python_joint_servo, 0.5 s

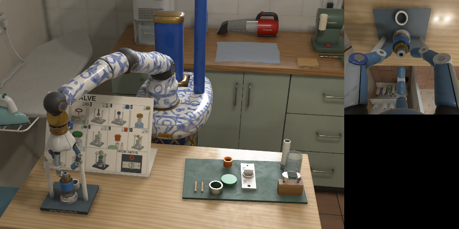R joints 13 58 -26 47 21 79 -91, 635 -243 151, 0 -2 -100, 50 86 -1, 42, tips 0 -30 146, 24 14 146, -26 14 146. Torso joints 576. Base. Camera 1836 309 1102, -85 -13 -51, -14 99 -1
arm.servo_j([0.223, 1.005, -0.447, 0.814, 0.368, 1.376, -1.590])
arm.gripper.move(0.042)
arm.move_thumb(0.000, -0.030, 0.146)
arm.move_index(0.024, 0.014, 0.146)
arm.move_middle(-0.026, 0.014, 0.146)
torso.move(0.576)
base.move(0.000, 0.000, 0.000)

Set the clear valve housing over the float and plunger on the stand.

arm.servo_j([0.073, 0.795, -0.469, 1.000, 0.319, 1.408, -1.511])
arm.gripper.move(0.048)
arm.move_thumb(0.000, -0.032, 0.146)
arm.move_index(0.027, 0.016, 0.147)
arm.move_middle(-0.027, 0.016, 0.146)
